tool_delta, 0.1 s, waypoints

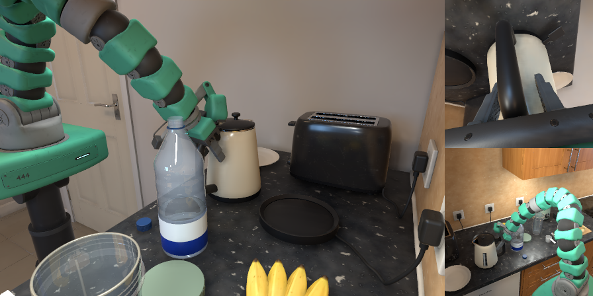R -32 250 668, 39 82 42, -72 -1 69, 49. Camera 385, -1 33 94, 100 2 0

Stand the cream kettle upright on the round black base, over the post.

R501500502500500500500
